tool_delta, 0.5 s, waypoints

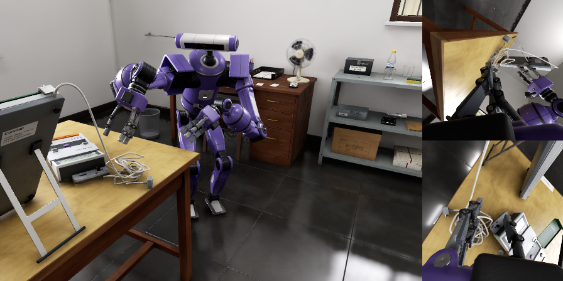R -334 418 1007, -38 79 -49, -92 -31 23, 56. L -97 519 1250, -64 37 -67, 29 -68 -67, 0. Camera 1376, 0 40 92, 100 -1 0

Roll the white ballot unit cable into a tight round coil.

R485498483517490554500 L500500500
